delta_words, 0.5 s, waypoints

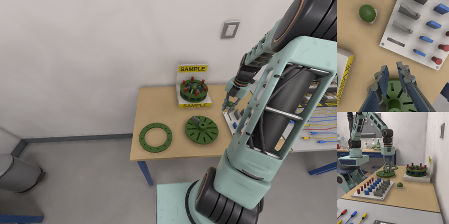R 336 552 493, 0 100 0, 67 -1 -74, 22. Base. Camera 1462, 0 76 65, 100 0 0

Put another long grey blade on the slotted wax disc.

R right 78 down 6 away 15 ccw 43 B500500500
